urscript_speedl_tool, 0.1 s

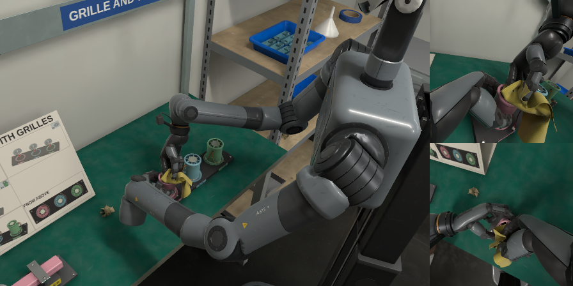R -31 927 905, 31 52 -80, -48 81 35, 0, tips 21 52 118, 25 64 125, 6 46 122, -14 43 56. L -63 986 917, 66 55 51, 61 0 -79, 48, tips 16 -16 123, 27 -80 125, 6 -80 125, -13 -42 57. Camera 1042, 7 65 76, 99 -10 0

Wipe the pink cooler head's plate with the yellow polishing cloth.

speedl(in_tool([-0.033, 0.008, -0.038, 0.00, 0.00, 0.00]), a=5) # right
rq_move(255) # right
set_thumb([0.000, 0.000, 0.000]) # right
set_index([0.000, 0.000, 0.000]) # right
set_middle([0.000, 0.000, 0.000]) # right
set_ring([0.000, 0.000, 0.000]) # right
speedl(in_tool([0.000, 0.000, 0.001, 0.00, 0.00, 0.00]), a=5) # left
rq_move(168) # left
set_thumb([0.000, 0.000, 0.000]) # left
set_index([0.000, 0.000, 0.000]) # left
set_middle([0.000, 0.000, 0.000]) # left
set_ring([0.000, 0.000, 0.000]) # left
